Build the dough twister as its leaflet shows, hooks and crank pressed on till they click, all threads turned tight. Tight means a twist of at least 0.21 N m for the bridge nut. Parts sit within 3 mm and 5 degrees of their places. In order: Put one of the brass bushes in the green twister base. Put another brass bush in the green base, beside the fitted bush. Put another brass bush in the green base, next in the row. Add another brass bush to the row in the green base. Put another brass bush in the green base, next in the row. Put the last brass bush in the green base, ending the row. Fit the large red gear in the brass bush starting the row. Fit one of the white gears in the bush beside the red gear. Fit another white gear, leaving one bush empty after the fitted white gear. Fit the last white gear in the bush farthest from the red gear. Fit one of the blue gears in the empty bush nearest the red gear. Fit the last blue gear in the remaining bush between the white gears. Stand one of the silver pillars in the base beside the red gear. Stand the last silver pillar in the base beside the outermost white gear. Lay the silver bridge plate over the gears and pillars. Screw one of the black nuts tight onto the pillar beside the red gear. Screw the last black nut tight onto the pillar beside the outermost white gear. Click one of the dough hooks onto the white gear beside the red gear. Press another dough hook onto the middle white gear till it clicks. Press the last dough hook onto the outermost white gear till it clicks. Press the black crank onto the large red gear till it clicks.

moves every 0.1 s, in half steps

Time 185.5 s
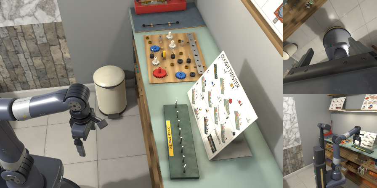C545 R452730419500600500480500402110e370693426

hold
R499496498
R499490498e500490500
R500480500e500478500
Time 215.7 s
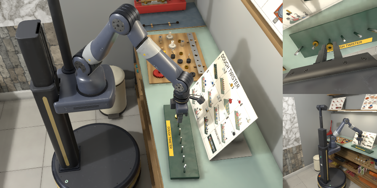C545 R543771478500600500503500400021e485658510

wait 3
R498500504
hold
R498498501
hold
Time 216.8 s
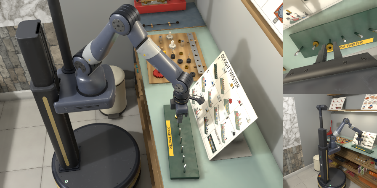C545 R543772479500600501503501400021e486658510

R500510500
R498510501
R498510501
R498510501
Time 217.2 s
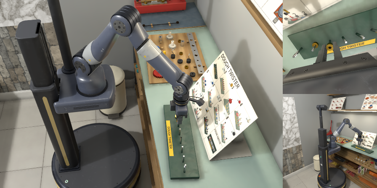C545 R543775479500600501503501400021e487659509

R498510501
R500510500
R500510500
R499510498
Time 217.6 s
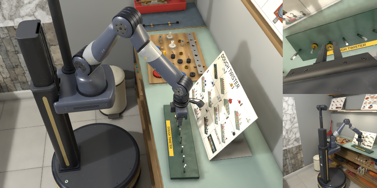C545 R543777479500600501503501400021e488660509

R497510499
R498510501
R498508501
R500508500
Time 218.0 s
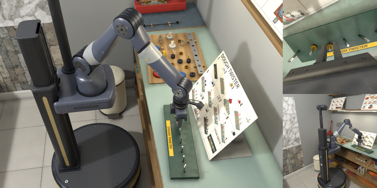C545 R543779479500600501503501400021e489661508

R500510500
R500510500
R498510501
R498510501
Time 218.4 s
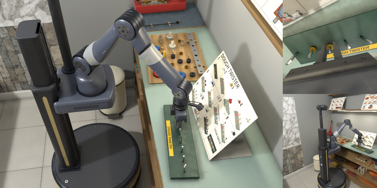C545 R543782479500600501503501400021e490662508

R498510501
R498508501
R499508498
R499506498
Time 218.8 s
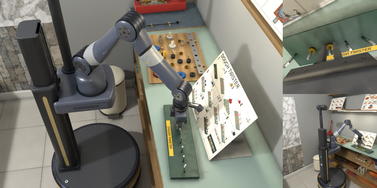C545 R543784479500600501503501400021e491663507

hold
R498500501
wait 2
R500498500500500500511
hold
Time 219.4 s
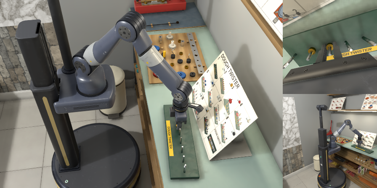C545 R543784479500600501503501400021e491664507

hold
R498500501
R498486501
R498462501
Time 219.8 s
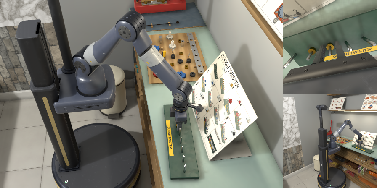C545 R543783479500600501503501400032e491663507

R499434505500498500500
R498414517500496500503
R502424543500494500500
R505460580500488500500
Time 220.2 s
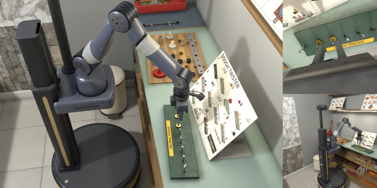C545 R543768483501600501506501400035e484656513

R509490603500484500500
R509500612500484500500
R508500611500484500500
R508500611500482500500
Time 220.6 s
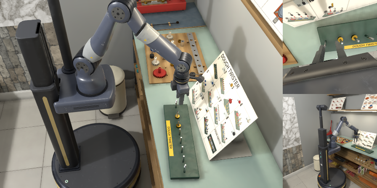C545 R545767507500600500518500402035e483652524

R508500611502482499500
R508502611503484501500
R508502611503484501500
R509502612502482499500
